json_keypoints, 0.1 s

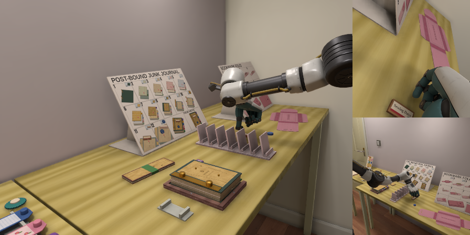R 276 -693 806, 0 0 -100, -66 -75 0, 19, tips 17 23 107, 17 71 107, 7 44 74, -10 40 66, -21 39 60. Base. Camera 427 209 1092, 12 -96 -25, -99 -11 -5
{"arm": {"points": [276.0, -693.1, 925.6, 288.9, -678.5, 805.5, 263.0, -708.1, 805.6], "thumb": [16.5, 22.7, 106.8], "index": [17.0, 70.6, 107.4], "middle": [6.5, 43.6, 73.8], "ring": [-10.0, 39.9, 65.7], "little": [-21.1, 38.8, 59.7]}, "base": [0.0, 0.0, 0.000]}

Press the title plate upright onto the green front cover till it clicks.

{"arm": {"points": [275.8, -692.6, 926.5, 288.7, -678.0, 806.4, 262.7, -707.6, 806.5], "thumb": [16.5, 22.6, 106.8], "index": [17.2, 71.0, 107.4], "middle": [6.5, 43.7, 73.7], "ring": [-10.0, 40.0, 65.7], "little": [-20.9, 39.3, 59.5]}}
